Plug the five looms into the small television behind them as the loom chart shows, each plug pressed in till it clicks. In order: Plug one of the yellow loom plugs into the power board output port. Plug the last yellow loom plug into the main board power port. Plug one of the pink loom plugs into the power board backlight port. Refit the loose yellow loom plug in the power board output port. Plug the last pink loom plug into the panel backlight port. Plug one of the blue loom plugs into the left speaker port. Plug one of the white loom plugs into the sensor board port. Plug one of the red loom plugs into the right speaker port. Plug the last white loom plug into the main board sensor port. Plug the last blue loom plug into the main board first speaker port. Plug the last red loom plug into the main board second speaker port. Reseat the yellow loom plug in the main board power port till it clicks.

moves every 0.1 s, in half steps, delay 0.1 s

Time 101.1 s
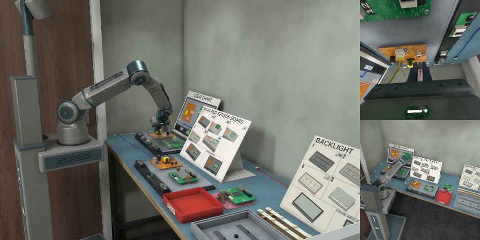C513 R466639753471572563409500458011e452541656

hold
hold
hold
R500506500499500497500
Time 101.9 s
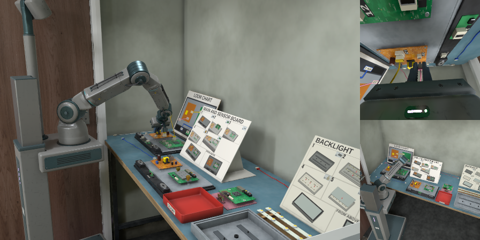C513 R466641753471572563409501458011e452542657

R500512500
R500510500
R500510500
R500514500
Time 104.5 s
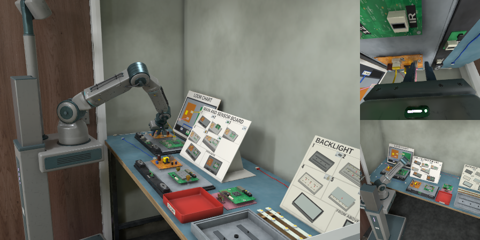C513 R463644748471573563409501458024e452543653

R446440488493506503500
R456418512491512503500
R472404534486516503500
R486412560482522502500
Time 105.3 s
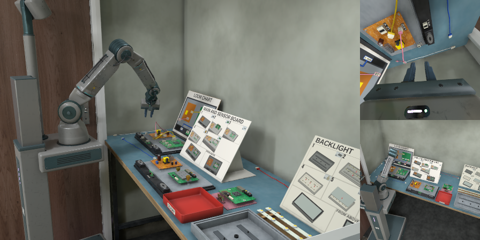C513 R454618765484583553402490486024e430516671

R546500622473554504500
R553508615474556502500
R561522607477554499500
R567544595481552497500
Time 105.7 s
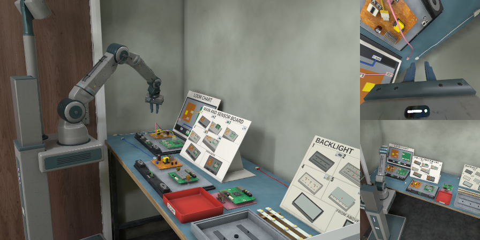C513 R463618790499592540404488525024e420520700

R570566583484550494500
R572588569487546494500
R567600559488540492500
R553600543492532494500
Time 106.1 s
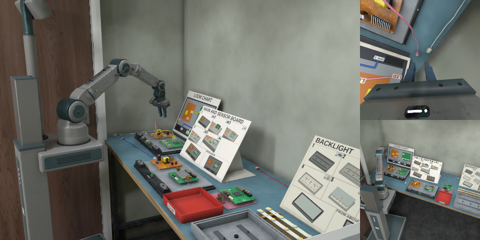C513 R476631807513595527418495557024e418540724

R539586531494526494500
R525562517498516496500
R513540506499508497500
R507518500
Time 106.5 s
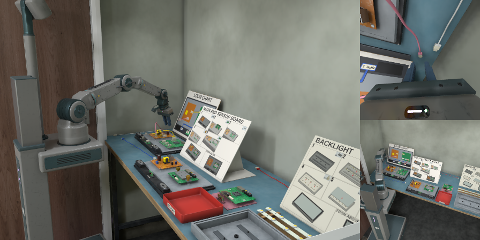C513 R483646813520596521428500569024e419563734

R503506499
hold
hold
hold
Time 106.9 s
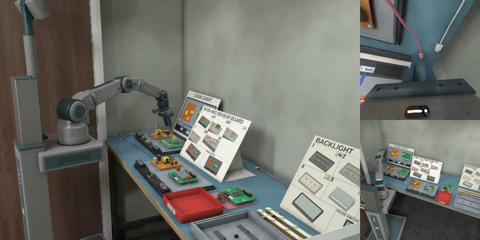C513 R484648813520596521428500569024e420565735

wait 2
R498510503508500491500
R495520504517500482500
R492524502522498478500
R493524496520498480500
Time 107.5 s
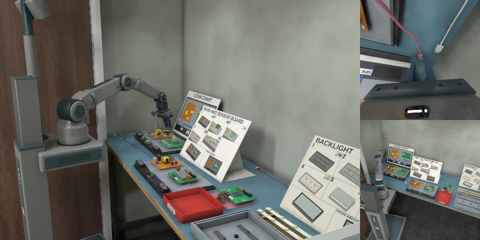C513 R483650814527592528428500569024e416558735

R494522494513498487500
R495514497
R498506499
hold
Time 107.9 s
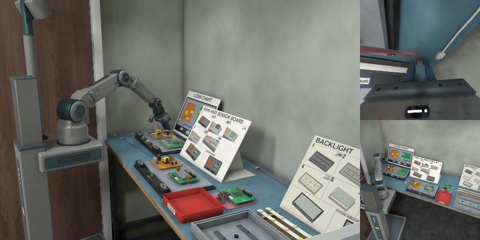C513 R482654813534587536427500568024e415556734

hold
R501500498500502500476
hold
R500500500500500500500
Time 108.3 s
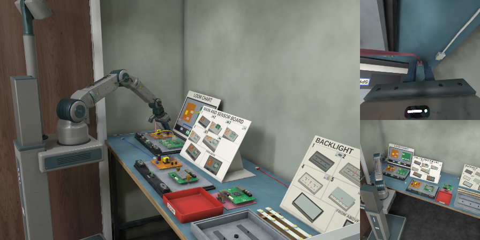C513 R482654813534587536427500569011e415556735

hold
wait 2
R500500500500500500512
hold
hold
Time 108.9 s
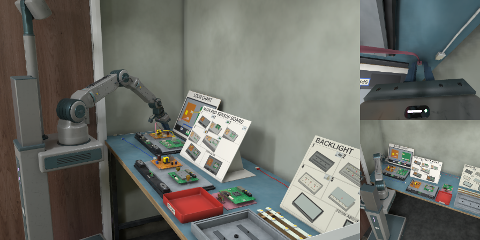C513 R482654813534587536427500569023e415556735

hold
R501496498
R499488497
R497470493497498501500
R496450485496498502500
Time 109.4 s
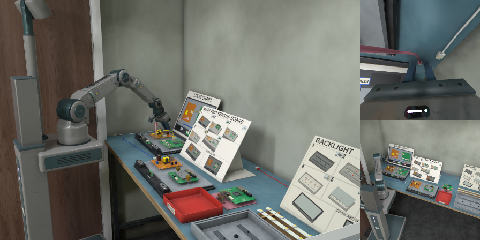C513 R482653813534587536427500569023e415555734

R492430468491496506500
R488412449487492508500
R484406430483488511497
R482412411480486513500
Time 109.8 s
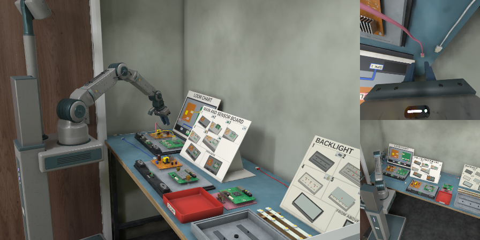C513 R480640807530590532425502566023e414544729

R483430392478486514500
R483452381480486516500
R484470369481486514497
R484484365481486514500
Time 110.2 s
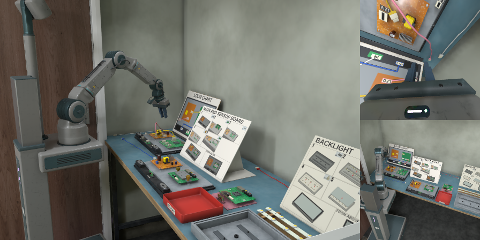C513 R477625786519596522419503558020e414527716

R480502367483488515500
R475522375486490514500
R472542395488490511500
R471558421490492508500
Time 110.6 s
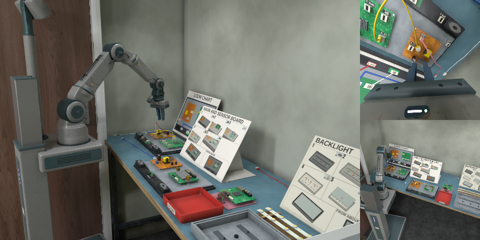C513 R473625759509599512414501551017e415517703

R474566449494496506497
R483568472496498502497
R491562489
R497554498499500502500
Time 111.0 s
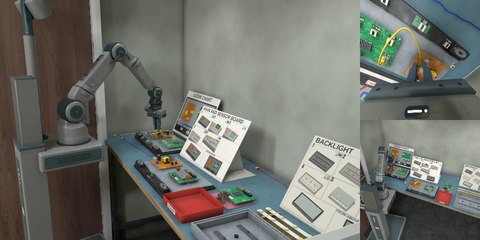C513 R468638747505600508412500548014e418518701

R497540501
R499526502
R497514501
hold
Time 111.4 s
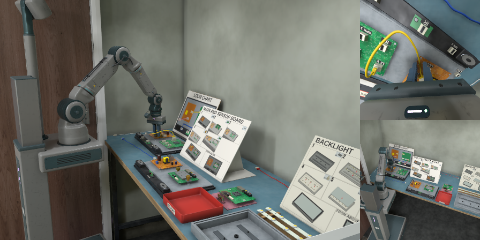C513 R468647747504600507412500548014e421523704

hold
hold
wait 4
R500500500500500500486
hold
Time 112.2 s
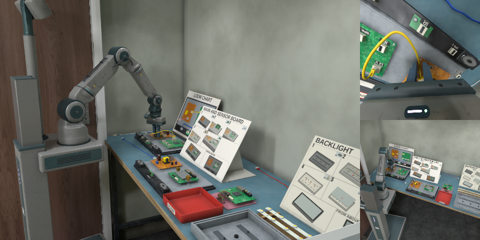C513 R468647747504600507412500548014e422523704

hold
hold
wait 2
R500494500
R499486497
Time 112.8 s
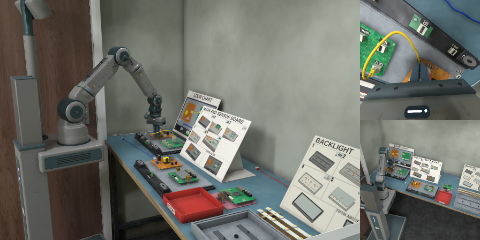C513 R468647747504600507412500548002e422523704

R497474493
R496468485
R493466471500498500500
R490470457500496500500
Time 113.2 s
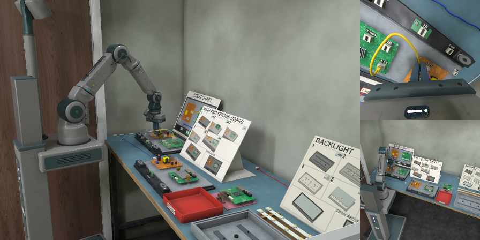C513 R467642745504600507412500547002e420520702

R484478448500490500500
R477488448500482500500
R466500458500472500500
R459510468500464500500
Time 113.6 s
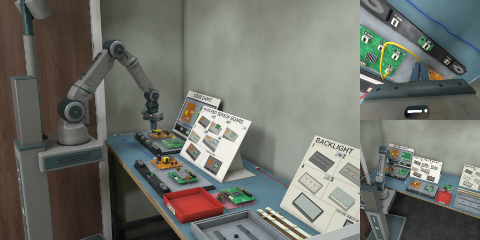C513 R463638735504600508408500539002e417514694

R457520481500464500500
R465526491499470502500
R478528497499482502500
R489528498500492500500
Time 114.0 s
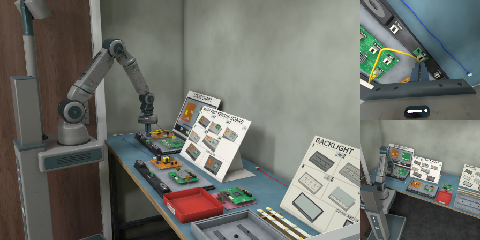C513 R455642732501600508401500516002e417512691

R497522498
R498514499
hold
hold
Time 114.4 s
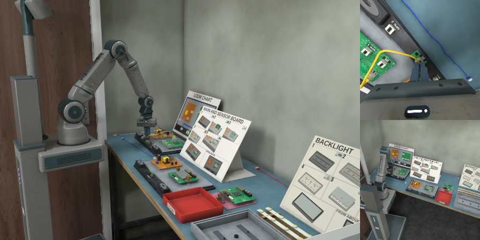C513 R454647731501600508401500515002e419515692

hold
hold
hold
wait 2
R500500500500500500528
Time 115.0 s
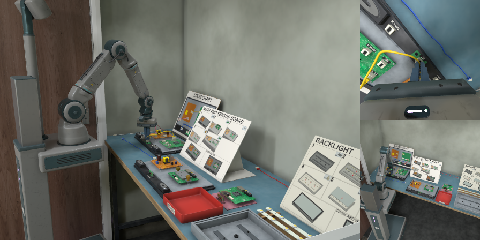C513 R454646731501600508401500515002e419515692

hold
hold
hold
R500494500
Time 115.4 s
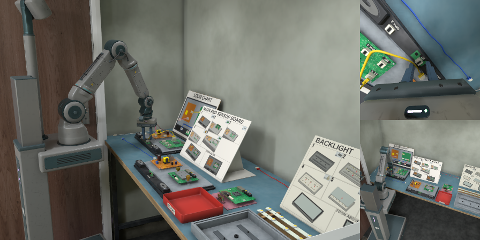C513 R454646731501600508401500515030e419515692

R500482500
R500472500
R500468500
R500472500
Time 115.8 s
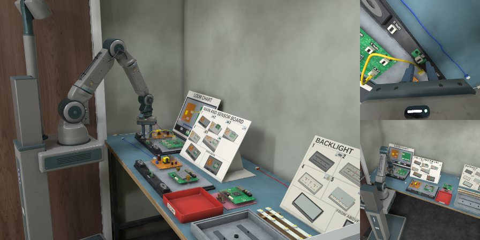C513 R454642731501600508401500515030e417512690

R502478501
R500486500
hold
hold
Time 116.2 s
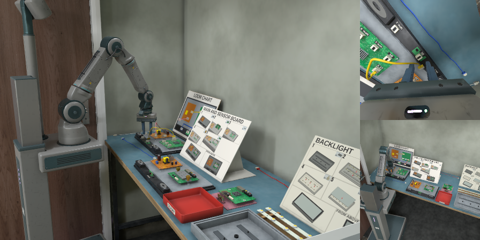C513 R454639731501600508401500515030e415510689

hold
R501500510506494502500
R502500523513486502500
R502500537523478501500
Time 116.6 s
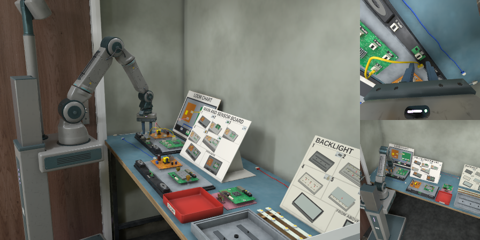C513 R454639733500599511401499512030e416511688

R501502549531470501500
R500504550534470499500
R502508544533474498500
R499510531523482498500
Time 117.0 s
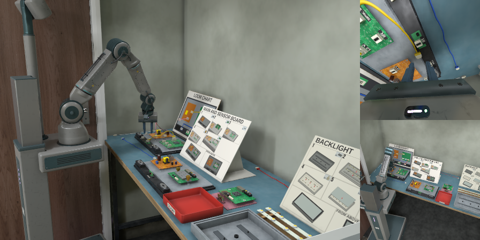C513 R454640743496594533400499490030e428515678

R501510517510490499500
R500506507504496501500
hold
hold
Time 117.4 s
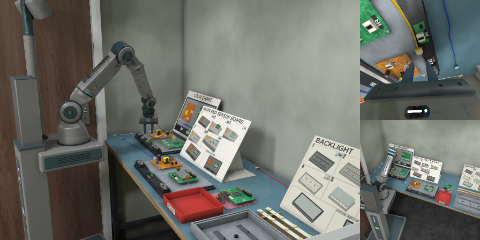C513 R455641746494592538401500485030e431518675

hold
hold
hold
hold
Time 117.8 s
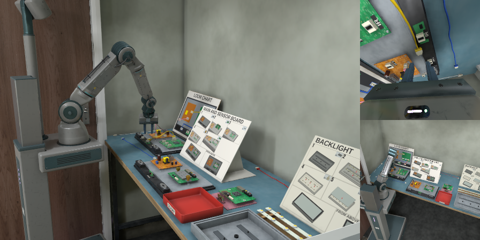C513 R455641745494592538401500485030e432518675

R498500496510500499506
R496498492522498500516
R494496484535498502500e552540386
R493492481545496504500e566572347
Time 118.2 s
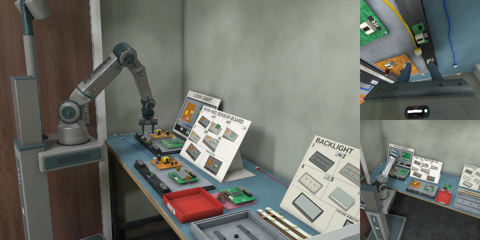C513 R454641744494588547401501485046e435520669

R493492481551496503504e567608319
R496494481554496502500
R496496485548498500500
R497502491532500502500
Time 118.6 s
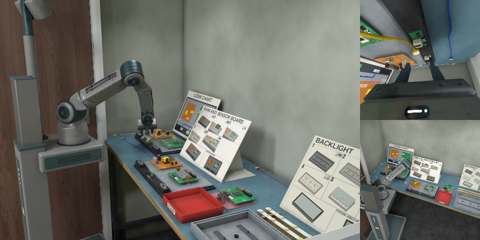C513 R452640741490567574402504483050e448540636

R497506498516500501500
hold
hold
hold
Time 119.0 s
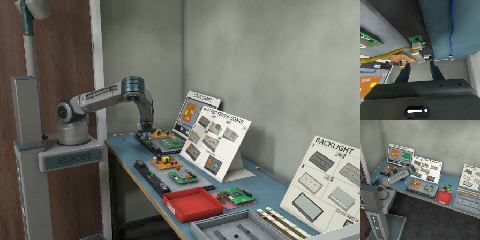C513 R452641740490559580402506484050e450555622

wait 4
R500510500
R502522501501498503500
R503532499
R503534499501498503500
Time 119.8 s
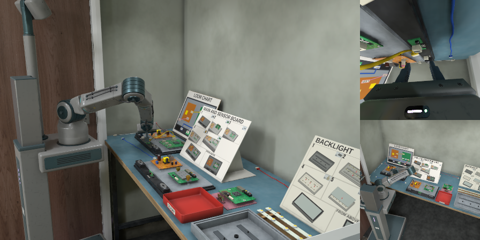C513 R452643740489558580402505483050e451557622

R500526500
R502516501499500502500
R500508500
hold
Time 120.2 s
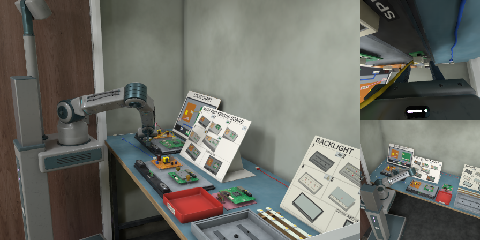C513 R453648740488558580402504482050e453562622

hold
hold
R500500500500500500484
hold
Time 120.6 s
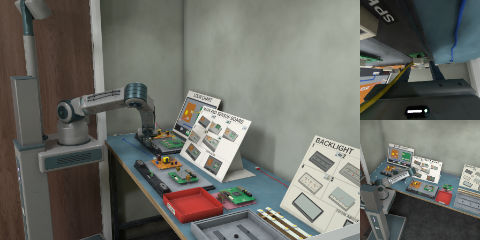C513 R452649740488558580402503483034e453563622

hold
hold
R500500500500500500466
hold
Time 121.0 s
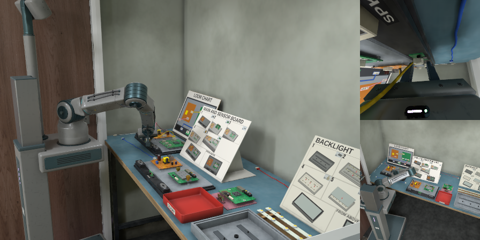C513 R453649740488558580402503483019e453563622

hold
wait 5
R499500502500500500510
R499500502500500500508
hold
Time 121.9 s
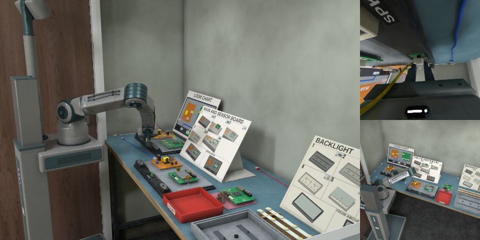C513 R452649740488558580402503483029e453563623

hold
hold
R501500503
R498500506
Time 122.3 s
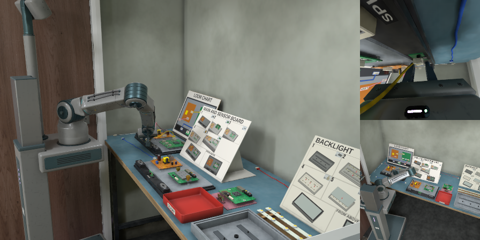C513 R452649740488558580402503483027e453563623

R500500507
R499500504
hold
R499500502
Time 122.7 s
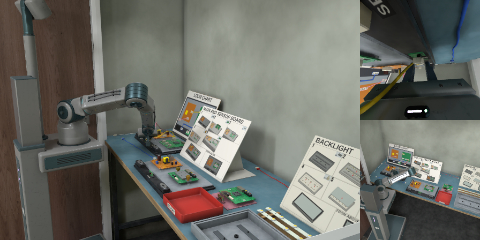C513 R452649741488558580402503483027e454563624

hold
hold
R499500502
R499498504500500500473
hold
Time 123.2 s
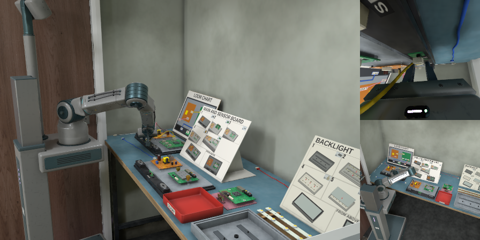C513 R452649741488558580402503483027e454563624

hold
hold
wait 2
R500494500498500499500
R503488499497500498500
